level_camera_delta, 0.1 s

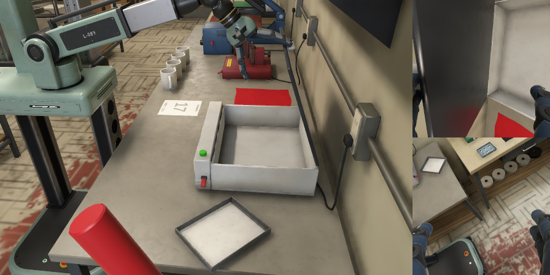R -762 278 583, 59 77 -24, -56 17 -81, 126, tips 0 -75 146, 12 74 147, -12 74 147. L 164 339 970, 64 76 -8, -76 65 10, 126, tips 0 75 145, 12 -84 141, -12 -84 142. Camera 692, -2 53 85, 100 3 0

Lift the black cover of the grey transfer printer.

R501500500 L549495493499500494498t500500500i500514507m500515507
